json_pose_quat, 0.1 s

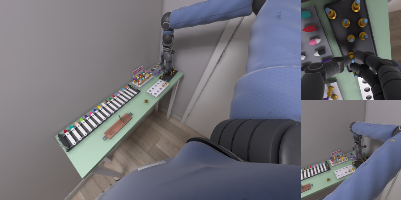R 765 -474 57, -2 -2 -100, -98 -17 3, 2, tips 0 -13 177, 15 15 179, -15 8 177. Base. Camera 127 -40 571, 58 -27 -77, -42 -91 0
{"arm": {"position": [0.765, -0.474, 0.057], "rotation": [0.015, 0.766, -0.642, -0.004], "gripper": 0.002, "thumb": [0.000, -0.013, 0.177], "index": [0.015, 0.015, 0.179], "middle": [-0.015, 0.008, 0.177]}, "base": [0.000, 0.000, 0.000]}

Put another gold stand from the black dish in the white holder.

{"arm": {"position": [0.751, -0.462, 0.086], "rotation": [0.016, 0.766, -0.642, -0.004], "gripper": 0.000, "thumb": [0.000, -0.010, 0.175], "index": [0.015, 0.011, 0.178]}}
